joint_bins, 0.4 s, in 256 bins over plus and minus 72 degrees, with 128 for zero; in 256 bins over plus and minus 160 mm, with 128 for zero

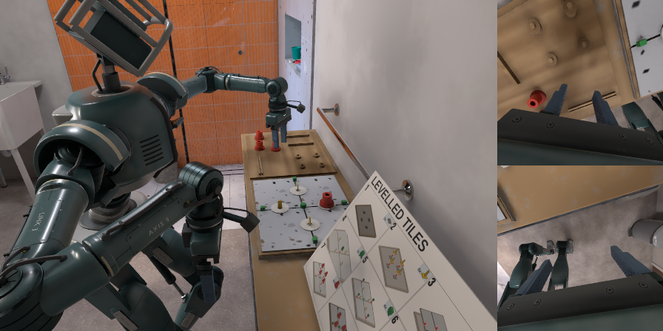R joints 64 75 -59 134 90 -99 48, 319 -286 128, -1 0 -100, 16 -99 0, 110. L joints 73 81 -74 107 88 -87 1, 405 417 101, 5 -3 -100, -42 -91 0, 48. Torso joints 367. Base. Camera 494 -786 635, -16 87 -46, 99 15 -5

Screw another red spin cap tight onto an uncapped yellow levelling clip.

128 128 128 128 128 128 128 255 124 139 130 111 130 129 108 111 128 128 128 128
